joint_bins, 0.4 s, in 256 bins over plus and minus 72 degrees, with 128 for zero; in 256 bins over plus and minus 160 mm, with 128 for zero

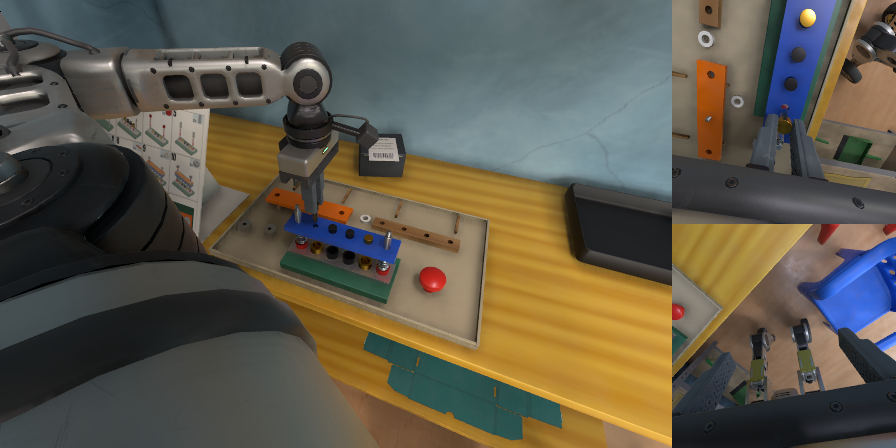R joints 115 31 -91 102 -66 97 -107, 393 -91 332, 0 0 -100, 0 -100 0, 110. L joints 97 97 -99 123 88 -88 -34, 302 411 162, 1 0 -100, -86 -51 -1, 15. Torso joints 412. Base. Head 53 45. Camera 89 65 508, 43 57 -70, 80 -60 0

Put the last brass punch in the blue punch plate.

128 128 128 128 128 128 128 255 127 128 128 128 127 129 128 18 128 128 128 128 128 128
